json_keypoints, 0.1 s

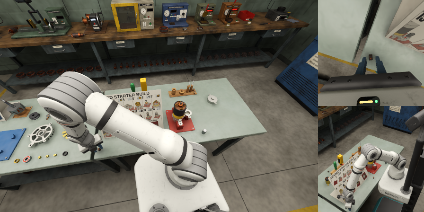R 315 442 32, 0 0 -100, 35 -93 0, 27. Base. Head -15 53. Camera -5 131 782, 58 -16 -80, -26 -97 0
{"arm": {"points": [315.3, 441.8, 151.8, 307.2, 463.4, 31.8, 323.7, 419.8, 31.9]}, "base": [0.0, 0.0, 0.000], "head": [-0.261, 0.926]}

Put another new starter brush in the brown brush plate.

{"arm": {"points": [315.4, 441.8, 142.9, 307.4, 463.7, 22.9, 323.9, 420.0, 22.9]}, "head": [-0.259, 0.925]}
